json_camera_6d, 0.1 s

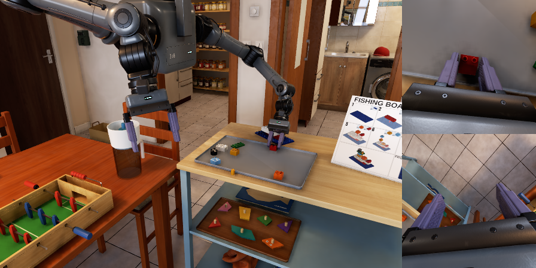R -110 19 705, 20 97 13, -92 23 -31, 94. L 343 52 1344, -31 91 -26, -87 -16 46, 38. Base. Camera 591, -2 -92 -38
{"right": {"position": [-0.110, 0.019, 0.705], "rotation": [0.336, 0.060, -0.940, -0.921, 0.231, -0.314], "gripper": 0.094}, "left": {"position": [0.343, 0.052, 1.344], "rotation": [-0.375, -0.372, -0.849, -0.875, -0.162, 0.457], "gripper": 0.038}, "base": [0.000, 0.000, 0.000]}

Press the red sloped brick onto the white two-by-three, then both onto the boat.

{"right": {"position": [-0.110, 0.019, 0.705], "rotation": [0.336, 0.060, -0.940, -0.921, 0.231, -0.314], "gripper": 0.094}, "left": {"position": [0.343, 0.052, 1.344], "rotation": [-0.372, -0.374, -0.850, -0.875, -0.165, 0.456], "gripper": 0.005}, "base": [0.000, 0.000, 0.000]}
